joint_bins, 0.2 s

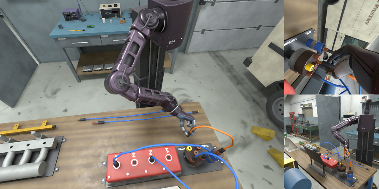R joints 55 56 -104 112 -33 -48 36, 496 -180 191, 80 -37 -48, 40 91 -3, 8, tips 13 28 104, 20 49 105, 5 48 104, -9 34 48, -18 34 43. Torso joints 896. Base. Camera 588 -510 803, -54 34 -77, 53 85 -1

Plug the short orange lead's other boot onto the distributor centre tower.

131 123 139 98 114 165 144 0 128 128 128 128 128 128 128 128 128 128 129 127 128 129 127 128 128 128 128
